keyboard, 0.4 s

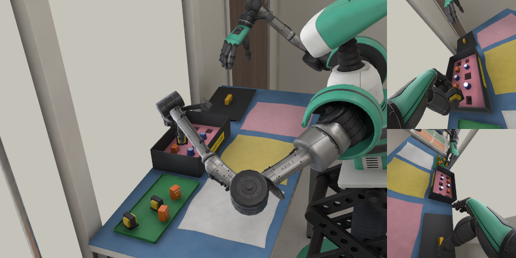R 129 627 1628, 0 100 0, -74 0 -68, 96, tips 15 -12 123, 21 106 124, 4 106 125, -13 107 122, -28 104 102. L -95 703 1218, -1 99 15, 1 15 -99, 15, tips 15 -26 124, 16 -66 125, 7 -45 63, -10 -43 56, -22 -42 51. Base. Camera 849, -4 49 87, 100 8 0

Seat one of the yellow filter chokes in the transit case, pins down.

L> d7 w54 q15 x15
